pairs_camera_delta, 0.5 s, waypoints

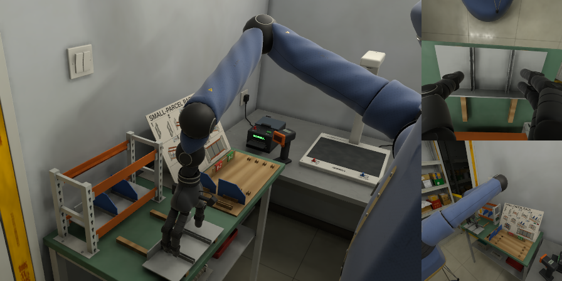R -72 270 1071, -7 90 43, -50 34 -80, 117, tips 0 -71 177, 15 69 178, -15 69 178. Base. Camera 769, 6 -90 -44

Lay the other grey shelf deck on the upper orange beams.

position x=-2 y=+19 z=+9 rotation rx=+0.0 ry=-0.1 rz=+0.0 grip=+1 thumb thumb_x=+0 thumb_y=+0 thumb_z=+0 index index_x=+0 index_y=+0 index_z=+0 middle middle_x=+0 middle_y=+0 middle_z=+0 | base forward=+0 left=+0 turn_left=+0.0
